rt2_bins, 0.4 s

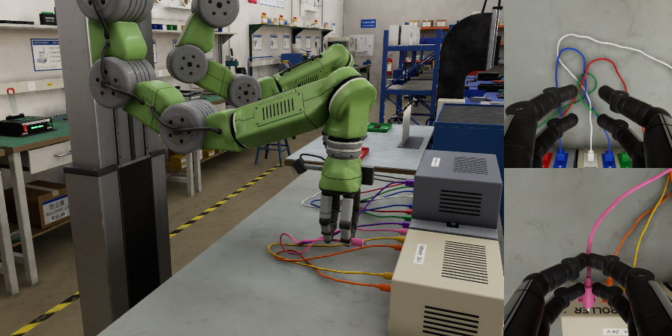R 529 -181 152, -2 0 -100, -3 100 0, 0, tips 19 -5 147, 18 5 146, -18 11 145, -18 -11 145. L 358 438 189, 0 0 -100, 0 100 0, 21, tips 18 18 146, 18 -19 147, -18 -19 147, -18 19 146. Base. Camera 719 -964 487, -40 88 -25, 91 41 -2

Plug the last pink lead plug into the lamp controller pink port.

0 141 127 80 128 128 128 255 128 128 128 128 128 128 128 128 128 128 128 128 128 128 128 128 128 128 212 128 128 128 128 128 128 128 128 128 128 128 128 128 128 128
